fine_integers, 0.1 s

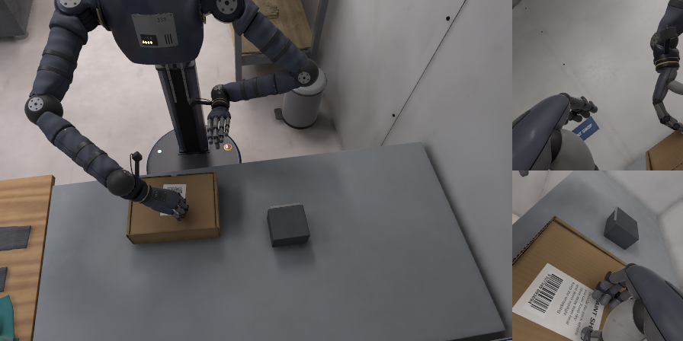R 589 7 99, 0 0 -100, 12 99 0, 39, tips 15 20 124, 21 74 125, 4 74 125, -13 74 121, -28 76 109. L 403 159 175, 91 -2 -42, -42 9 -90, 96, tips 15 12 123, 21 -105 124, 4 -107 125, -12 -107 122, -28 -104 102. Base. Camera 1089 205 1196, -49 7 -87, 9 100 3
58887,739,9937,-1874,-31335,74,3905,1492,1968,12421,2096,7394,12500,416,7351,12502,-1269,7406,12149,-2754,7604,10909,40253,15851,17545,-14363,15855,-9354,9600,1516,1208,12279,2145,-10539,12377,364,-10664,12503,-1234,-10683,12187,-2811,-10393,10249,0,0,0

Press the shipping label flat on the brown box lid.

58948,602,9483,-1881,-31315,158,3851,1507,2022,12430,2096,7379,12594,410,7425,12574,-1266,7413,12145,-2760,7620,10909,40324,15844,17506,-14366,15861,-9348,9600,1511,1155,12330,2139,-10545,12374,371,-10609,12538,-1229,-10703,12181,-2777,-10336,10307,1,1,-4
